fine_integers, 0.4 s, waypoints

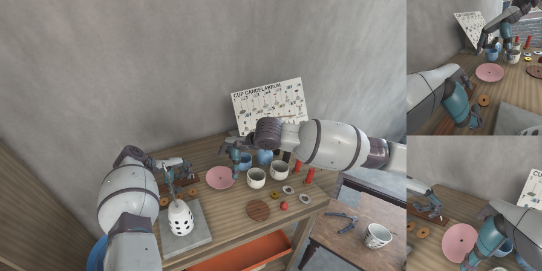R 795 -211 93, 9 30 -95, 96 -28 0, 86, tips 21 -14 152, 22 130 153, 9 55 93. L 849 -27 53, -35 -17 -92, -43 90 0, 29, tips 24 -24 134, 24 -92 135, 9 -54 93. Camera 374 142 652, 69 -41 -59, -57 -81 -10
79453,-21077,9342,-23422,-17519,-3806,8552,2113,-1369,15166,2196,12969,15274,868,5478,9345,84889,-2684,5289,6054,-26800,1213,2863,2414,-2423,13353,2438,-9224,13541,853,-5428,9297

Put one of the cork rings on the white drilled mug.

79482,-21128,9303,-23421,-17515,-3808,8514,2122,-1303,15240,2187,12982,15296,871,5476,9332,82252,-4116,1016,6062,-26899,1227,2874,2373,-2380,13417,2416,-9228,13532,854,-5429,9309
